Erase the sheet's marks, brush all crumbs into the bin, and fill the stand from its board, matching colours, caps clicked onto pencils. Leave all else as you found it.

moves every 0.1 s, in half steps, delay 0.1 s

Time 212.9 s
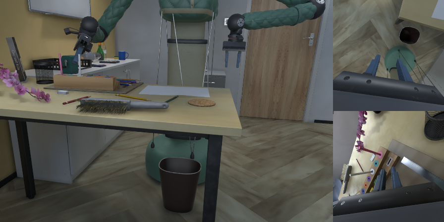C516 R397526547488582444454546576015e387490703 L588530580500600500402500518046e703450623

R549518543524520444500
R562522542527520447500
R570526542531520450500
R579530540534522453500
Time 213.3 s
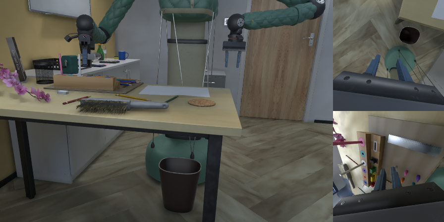C516 R409531555514590459484543589015e393494703 L588530580500600500402500518046e703450623

R585530539537522456500
R590528538539520456500
R590528538541520458500
R576524533537518466500
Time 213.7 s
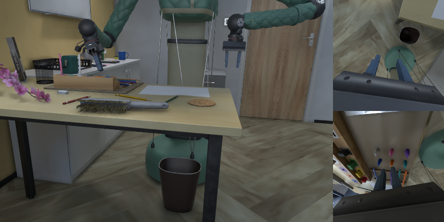C516 R426537563539590479509519598015e404502699 L588530580500600500402500518046e703450623

R557518526529514474500
R533510516518508486500
hold
hold
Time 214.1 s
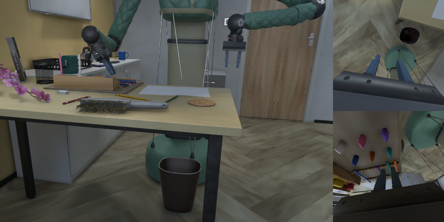C516 R437541567551586490519500598015e409505698 L588530580500600500402500518046e703450623

hold
hold
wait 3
R536500494
R567500487
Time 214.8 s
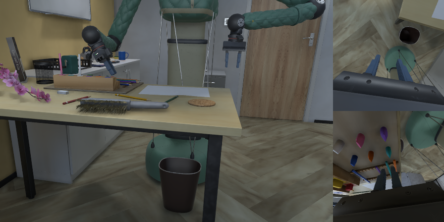C516 R437541567551586490519500598015e410505697 L588530580500600500402500518046e703450623

R558498489
hold
R502498500
hold
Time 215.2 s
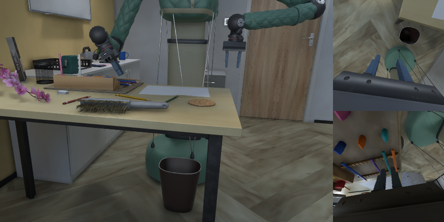C516 R446541565551586491519500598015e413507695 L588530580500600500402500518046e703450623

R498500501
R500514500
R504530499
R504536499
